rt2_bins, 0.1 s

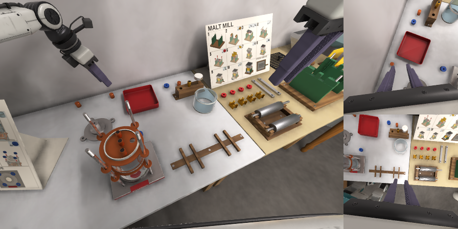R 403 -279 319, 14 4 -99, 26 -96 0, 24. L 651 240 145, 21 -21 -96, -69 -72 1, 40. Base. Head -4 51. Camera 146 -5 522, 63 -4 -78, -7 -100 0

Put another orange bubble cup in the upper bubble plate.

0 128 128 128 128 128 128 206 139 133 116 126 126 156 175 128 128 128 128 128
